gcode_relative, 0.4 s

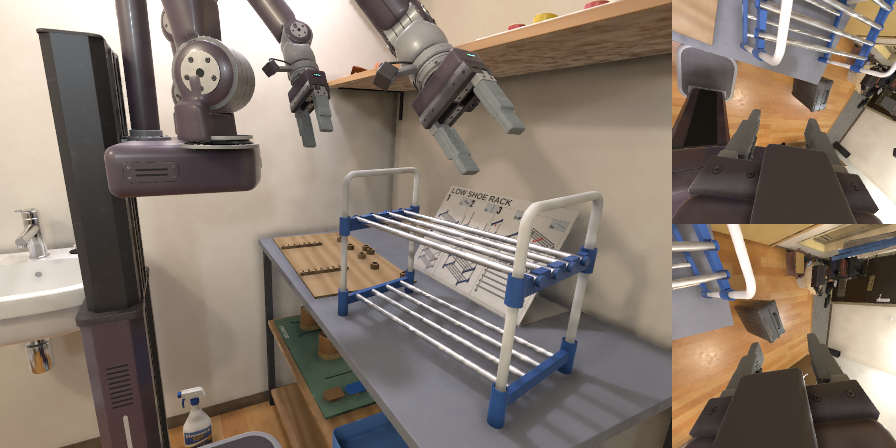R 345 -496 426, 9 -70 -71, 14 -69 71, 65. L 269 -103 432, 5 -46 -89, 16 -87 46, 65. Base. Camera -12 -841 446, 39 88 -26, 92 -40 2

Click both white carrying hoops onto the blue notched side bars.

M2
